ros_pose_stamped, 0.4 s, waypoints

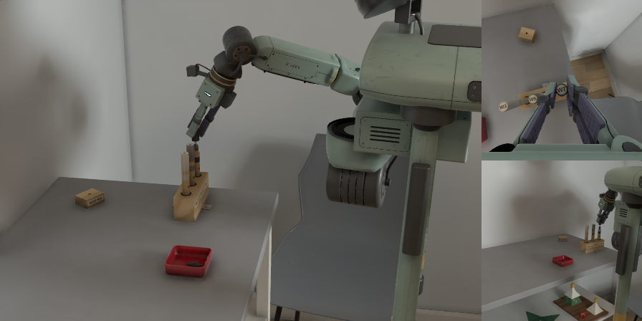R 650 -206 185, 47 -6 -88, -13 -99 0, 17. Base. Camera 65 1334 781, 27 -88 -38, -96 -29 0
pose: {position: {x: 0.6505, y: -0.2064, z: 0.1849}, orientation: {x: 0.967, y: -0.060, z: 0.246, w: 0.017}}
gripper: {position: 0.0173}
base: {forward: 0.0000, left: 0.0000, turn_left: 0.000}

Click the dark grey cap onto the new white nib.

pose: {position: {x: 0.6519, y: -0.2064, z: 0.1692}, orientation: {x: 0.967, y: -0.061, z: 0.246, w: 0.016}}
gripper: {position: 0.0000}
